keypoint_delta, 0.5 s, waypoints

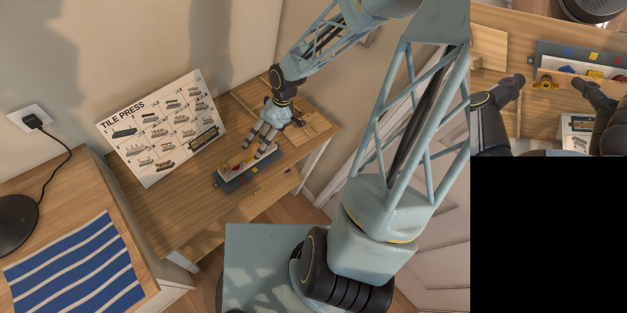R 149 713 536, 0 100 0, -72 0 -69, 77, tips 0 -51 176, 30 124 157, 0 49 178, -30 125 157. Base. Head 1 59. Camera 1646, 0 85 52, 100 0 0

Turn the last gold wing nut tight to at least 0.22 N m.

R484500463503500504496500498t500500500m500500500r500500500 B500500500 E500501
